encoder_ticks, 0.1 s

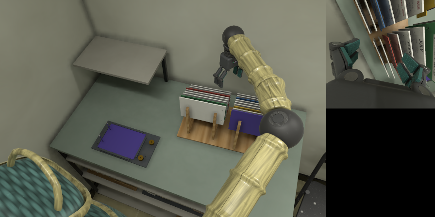R joints 104 22 68 59 -68 -89 158, 945 -153 263, -12 -3 -99, -83 56 8, 104. Torso joints 711. Base. Camera 91 -293 1213, 51 31 -80, 39 -92 -11
3229,2295,2822,2722,1272,1033,3841,104,711,0,0,2048

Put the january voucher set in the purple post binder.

3256,2311,2804,2774,1253,996,3781,73,711,0,0,2048
